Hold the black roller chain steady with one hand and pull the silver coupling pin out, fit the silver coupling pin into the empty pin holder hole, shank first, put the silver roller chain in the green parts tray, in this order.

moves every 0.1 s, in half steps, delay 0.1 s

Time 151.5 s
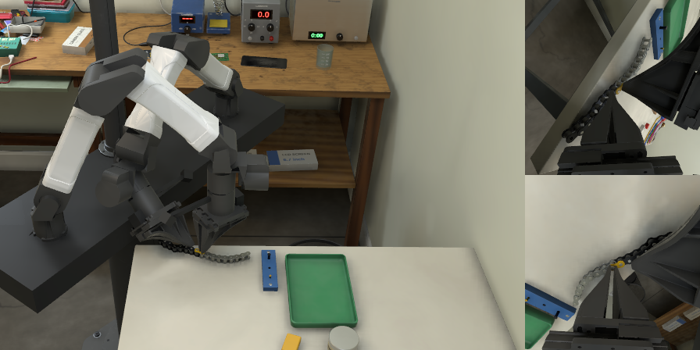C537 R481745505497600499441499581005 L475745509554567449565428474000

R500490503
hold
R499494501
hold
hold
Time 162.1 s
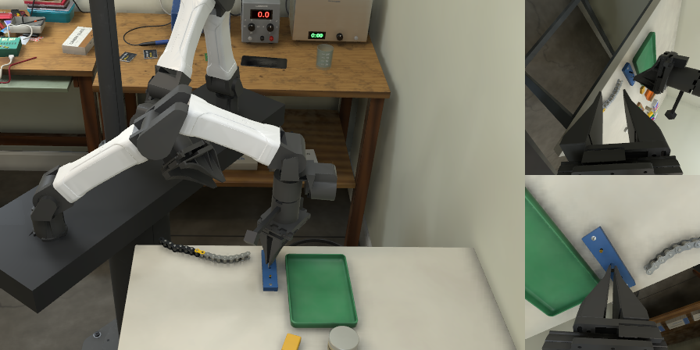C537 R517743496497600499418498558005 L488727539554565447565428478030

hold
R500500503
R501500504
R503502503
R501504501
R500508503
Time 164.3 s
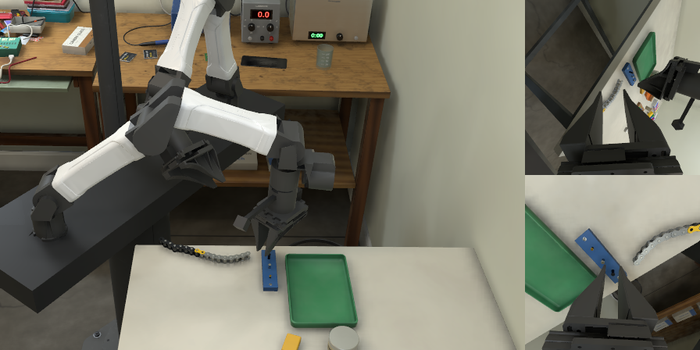C537 R510734498492600499431495572024 L488727539554565447565428478030

R420494522496566516500
R415496524496568516500
R411496528496570516500
R411500528497570517500
R411502528497570517500
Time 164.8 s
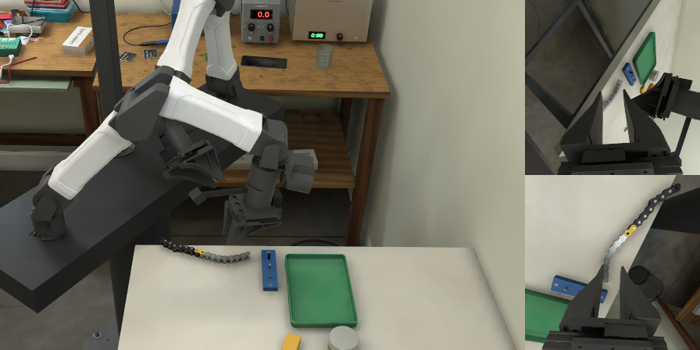C537 R492733503481598503475492597024 L488727539554565447565428478030

R413502527496568516500
R413500527495568517500
R414500525496566516500
R423502522497560514500
R432506518496554513500
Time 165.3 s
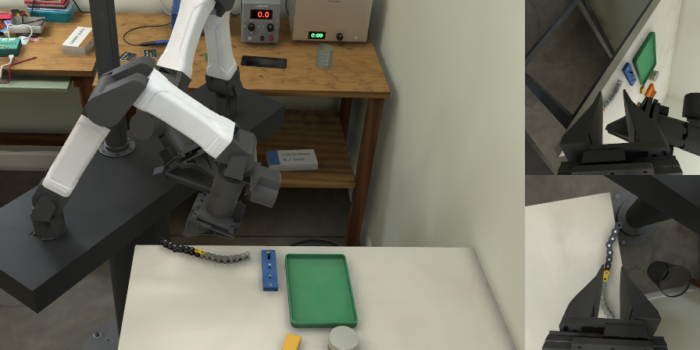C537 R470734509472595514534497594024 L488727539554565447565428478030

R442516516497544511500
R451526516497536509500
R465530513500526506500
R477526509500516503500
hold
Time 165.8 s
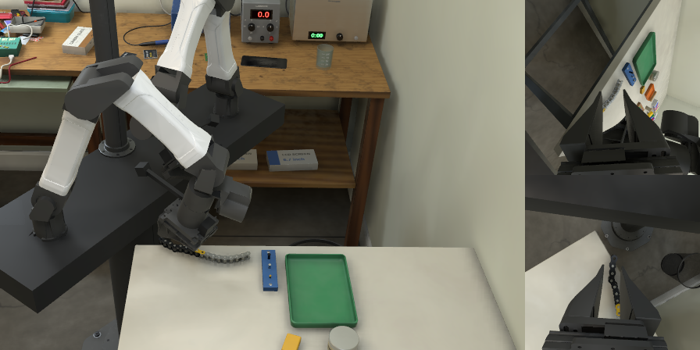C537 R460739512470593520558501582024 L488727539554565447565428478030

R494506503
R499502501500502500500
hold
hold
R499510507500502500500
R496522510
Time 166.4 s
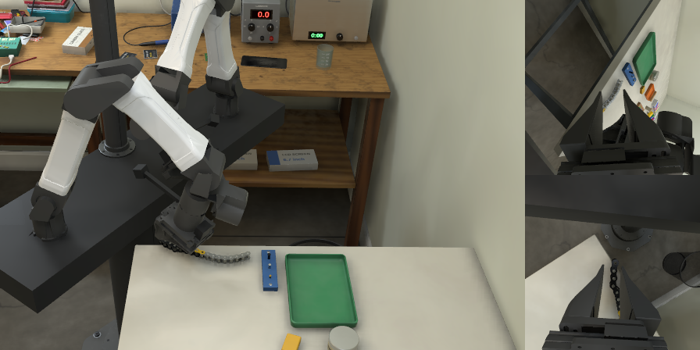C537 R459740512470593520559502581024 L488727539554565447565428478030

R494530509
R496532507500502500500
R499528504
R500522500500500500500
R499514496500496500500
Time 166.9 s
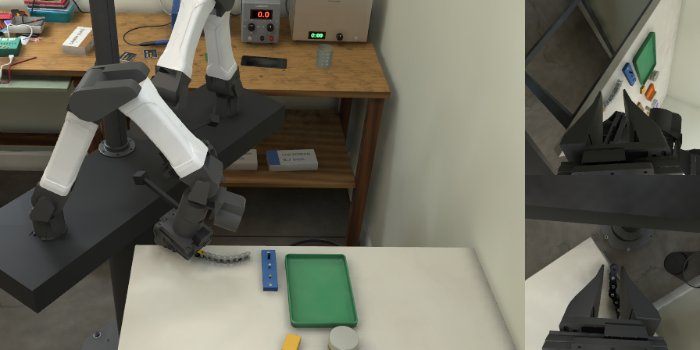C537 R458746514470593520560502580024 L488727539554565447565428478030

R497506494500492500500
R496502490500480500500
R496502487500470500500
R496502485500462500500
R496500485500460500500
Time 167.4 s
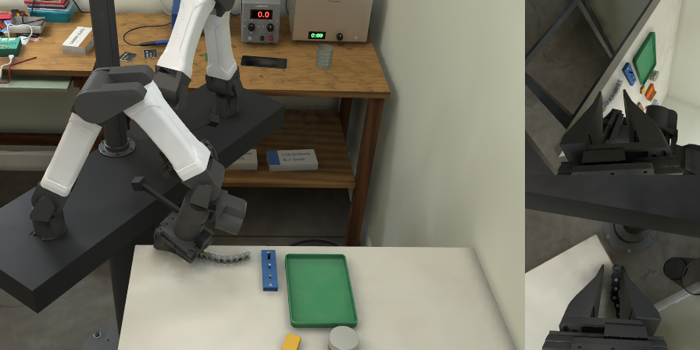C537 R457748512468593517550502587024 L488727539554565447565428478030

R497500486500458500500
R498500484499456501500
R500500486499456501500
R501500484500456500500
R501500484500460500500
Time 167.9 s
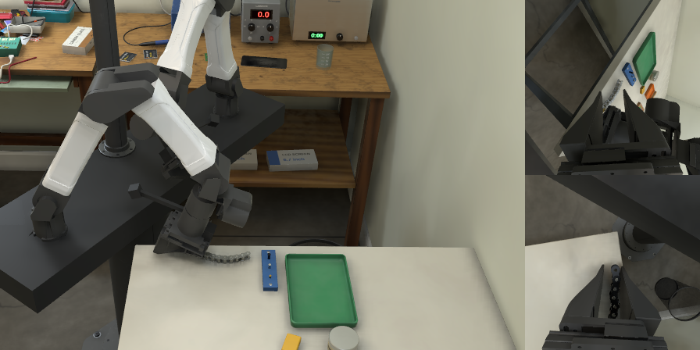C537 R457748509464593505518502598024 L488727539554565447565428478030

R501500484500462500500
R501500487500466500500
R501500490499470501500
R503500491497476500500
R503500494499482499500
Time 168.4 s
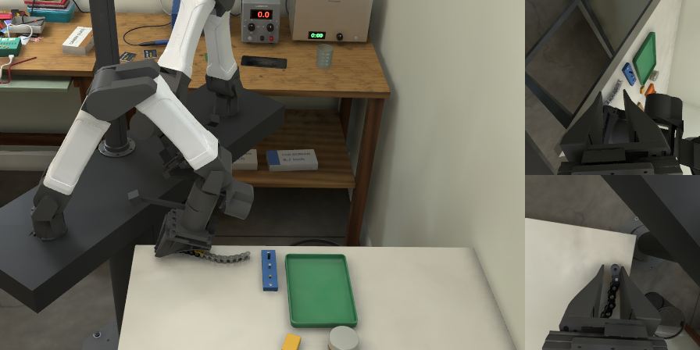C537 R457748506464593495489501599024 L488727539554565447565428478030

R501500496
R500500497500496500500
R501500499
hold
hold
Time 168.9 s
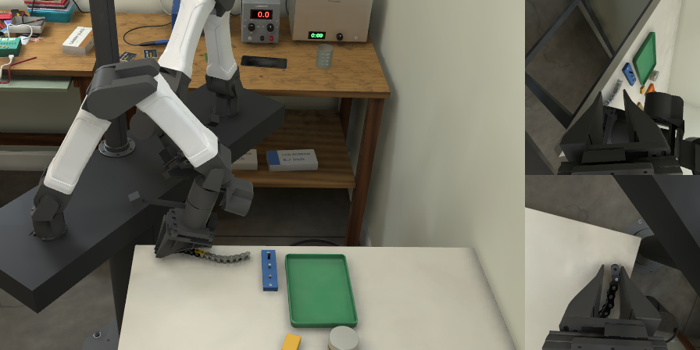C537 R457748505465593492482502598024 L488727539554565447565428478030

hold
R497500503501508501500
R494500509503518503486
R496500510503516503500
hold
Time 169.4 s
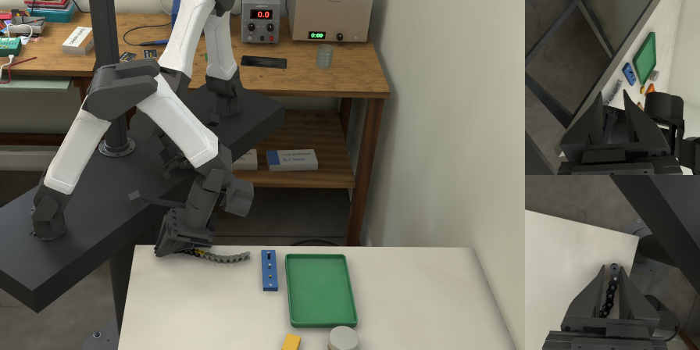C537 R457748506464593495488500599012 L488727539554565447565428478030

R499500501
R499500501499502501497
R499500501499502501507
hold
hold
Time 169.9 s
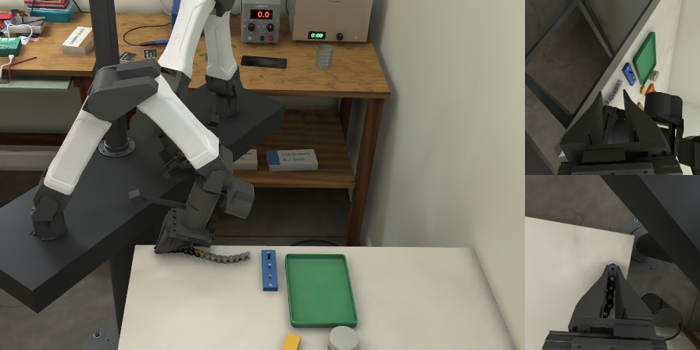C537 R457748507463593496490501600011 L488727539554565447565428478030

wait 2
R497500503500510500500
R497500506500520500500
R499500510500526500500
R499500513501530501500
R500500511501526501500
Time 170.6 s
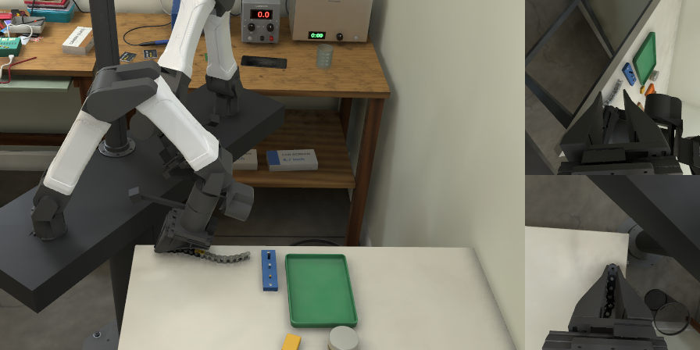C537 R457748508463593501505500600011 L488727539554565447565428478030

R499500507500518500500
R499502501500500500500
R497502497500482500500
R497502492500470500500
R497502489500466500500
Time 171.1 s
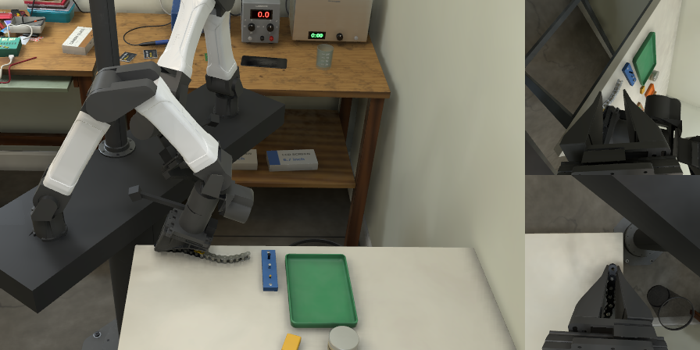C537 R457748509463593502505500600011 L488727539554565447565428478030

R501502487500464500500
R501502487500466500500
R504502490499472499500
R504500493499478499500
R504502496499486499500
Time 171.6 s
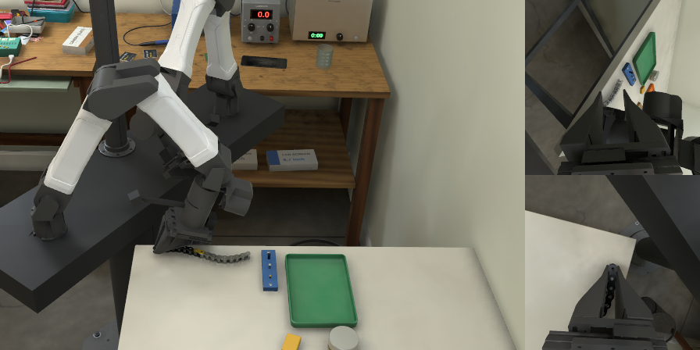C537 R456748507463593493480500598011 L488727539554565447565428478030

R503502497
hold
hold
R501502499500498500510
hold
hold
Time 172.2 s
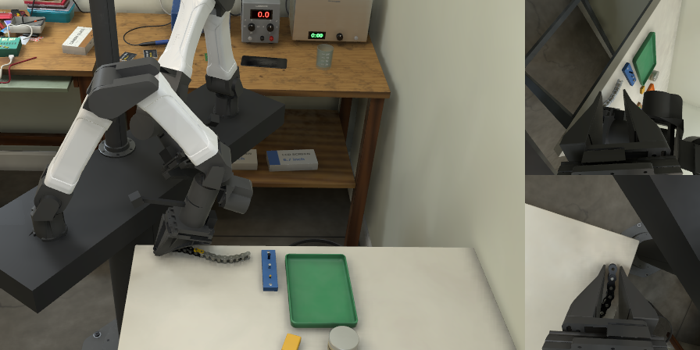C537 R457748506463593491476500597021 L488727539554565447565428478030

hold
R501490499
R501468499
R511452497501500490500
R528444494504502476500
R548452491505504460509
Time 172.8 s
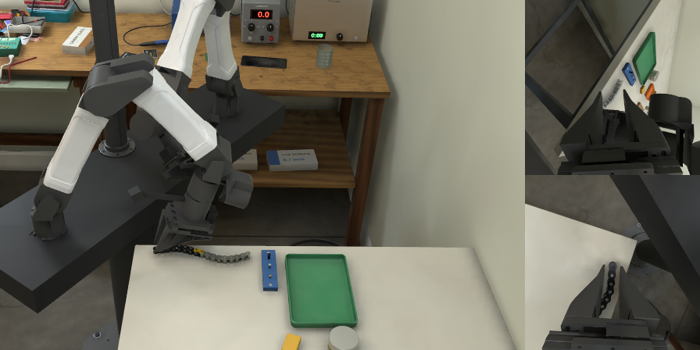C537 R457743506465593492476500597021 L488727539554565447565428478030

R561470486506506450500
R568486488509506445500
R569492489511506440500
R571492491511506440500
R571494488511508440500
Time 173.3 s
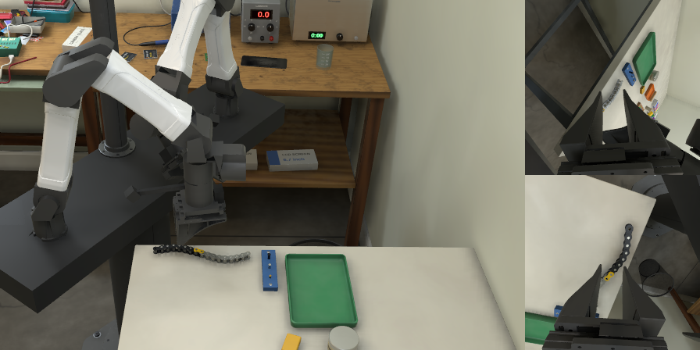C537 R471737504504600498481502598030 L488727539554565447565428478030

R568496488509508445500
R562496488509506448500
R556500491508504455500
R551508494507504459500
R542514497505504469500
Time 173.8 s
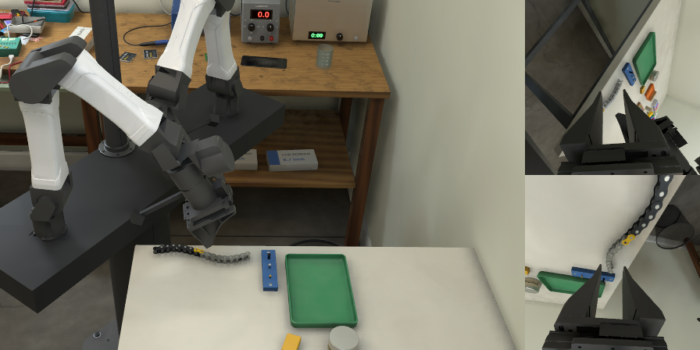C537 R488736501549587505488501599030 L488727539554565447565428478030

R533516501503502477500
R521512501503502486500
R510508501
hold
hold
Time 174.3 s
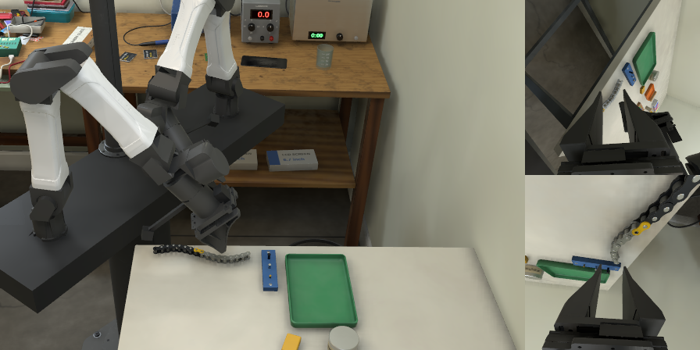C537 R493739501561579505490501600030 L488727539554565447565428478030

hold
R507516501503500500500
R513530501504500499500
R517540503504500499500
R520540503504500499500
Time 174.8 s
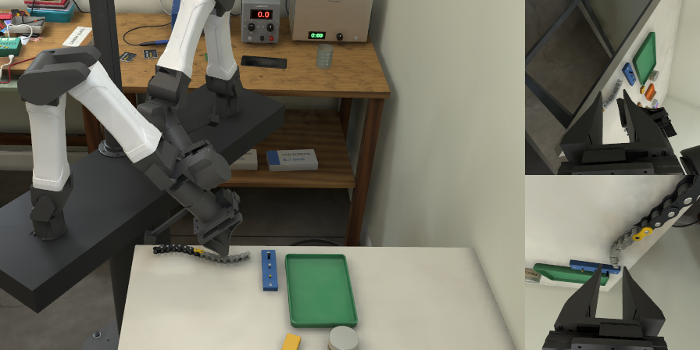C537 R495743501562579507490499600030 L488727539554565447565428478030

R517536503
R511526503501500499500
R504516501
hold
R501502501
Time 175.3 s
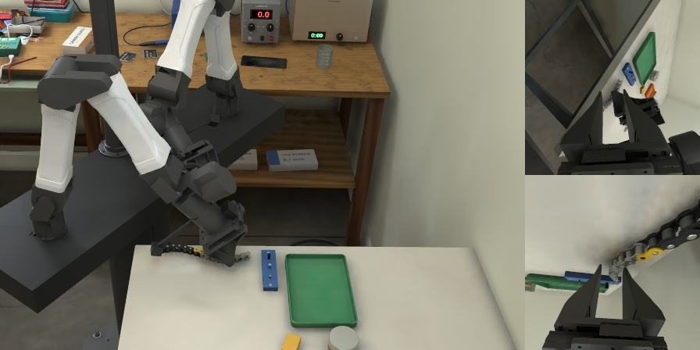C537 R497749502562578507490498599030 L488727539554565447565428478030

R501500501
R501500501501500499470
hold
hold
hold
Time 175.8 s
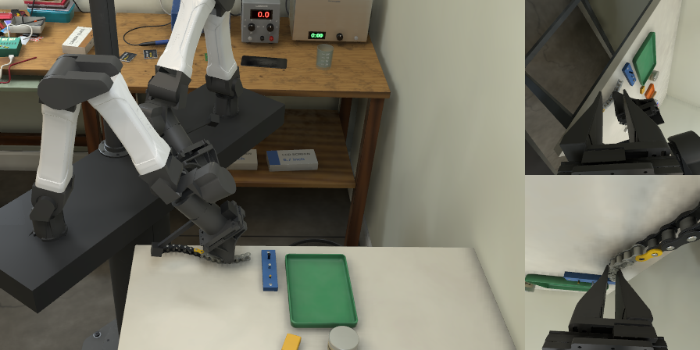C537 R498749502562578508490498599011 L488727539554565447565428478030

hold
R503500500
R507500498
R511502497
R514502494
R515502493
R517498494
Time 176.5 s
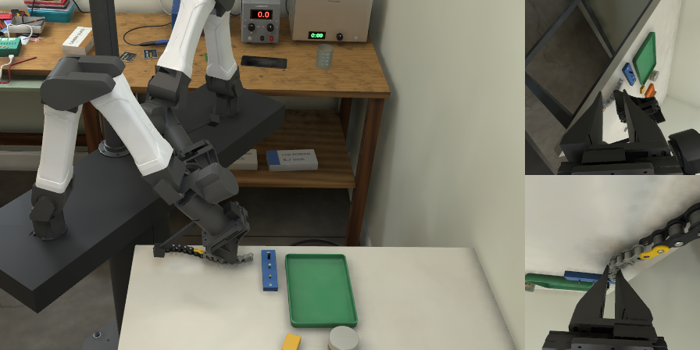C537 R499749501563578508490498599011 L488727539554565447565428478030

R515484496499502501500
R514466494499504501500
R517442491500512500500
R523428491501520499500
R535440481500532497500
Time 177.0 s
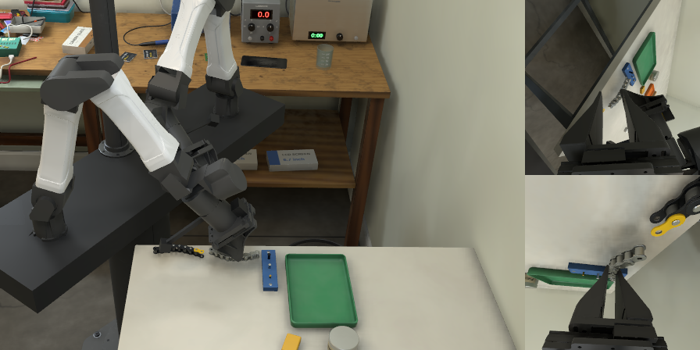C537 R503742500562578505495498600011 L488727539554565447565428478030

R548464477499542499500
R558486472499548499500
R563496469501550499500
R562498468501550499500
R560498469501548499500
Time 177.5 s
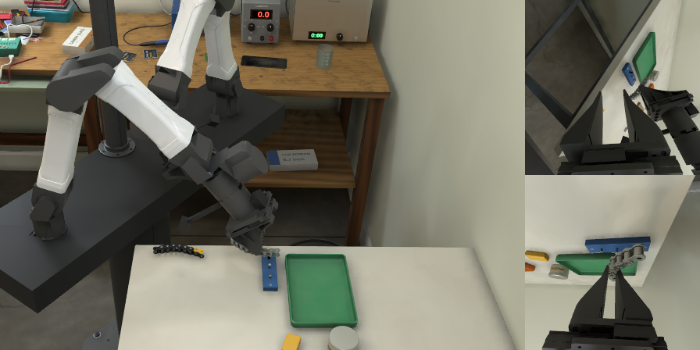C537 R513736494561578485526498597011 L488727539554565447565428478030

R560498469499550499500
R560498472499550499500
R560498472499550499500
R559500471501550499500
R556504471500546500500
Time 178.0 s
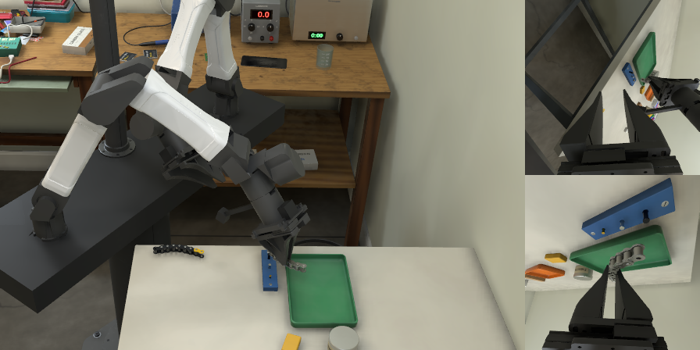C537 R527736488550578463562498579011 L488727539554565447565428478030

R555510475500542500500
R545520477499534499500
R537528483499526499500
R524530487499518499500
R517524491
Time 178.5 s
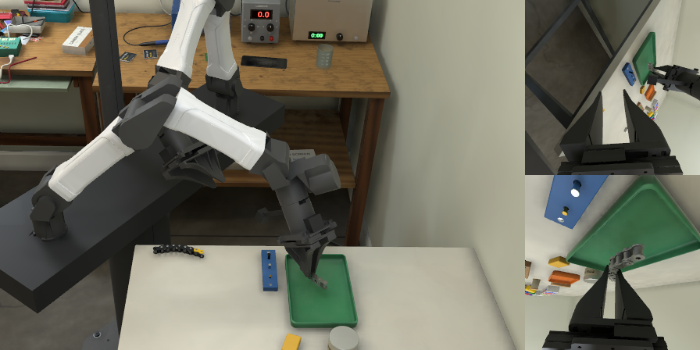C537 R538739482536578449583498556011 L488727539554565447565428478030

R508514494
hold
hold
R504498499500502497500
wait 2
R504510499499502499500
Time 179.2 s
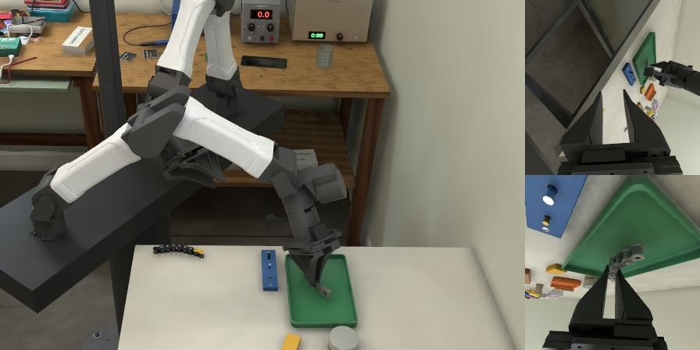C537 R540743481534578448585498552011 L488727539554565447565428478030

R503522500
R504524499
R503520497
R503512497
hold
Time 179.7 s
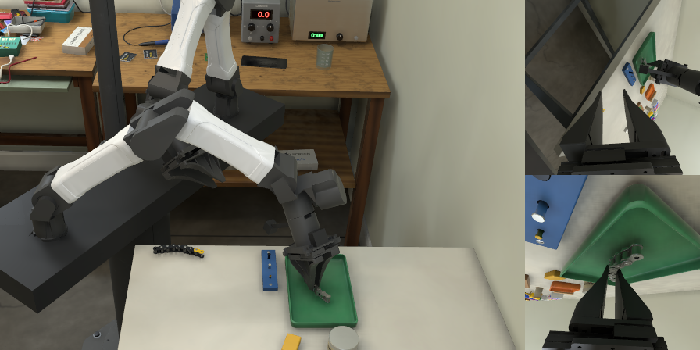C537 R540747481534578447585498552011 L488727539554565447565428478030

R501502499
hold
R500502497500500500519
hold
hold
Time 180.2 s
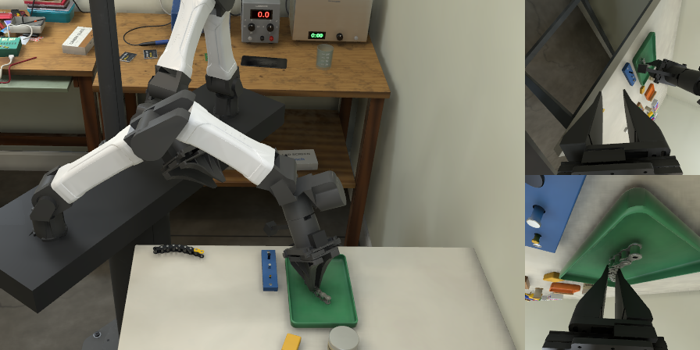C537 R541747481534578447585497552022 L488727539554565447565428478030

hold
R500498500
R497482500
R492462500
R479436496500502500500
R460422486500506500500
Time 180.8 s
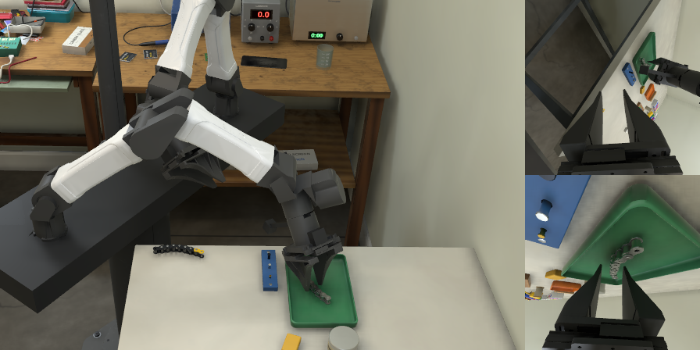C537 R540744481534578447585498552030 L488727539554565447565428478030

R435426475500510500500
R416438466500512500500
R413452463500514500500
R419460466500512500500
R432468470500510500500
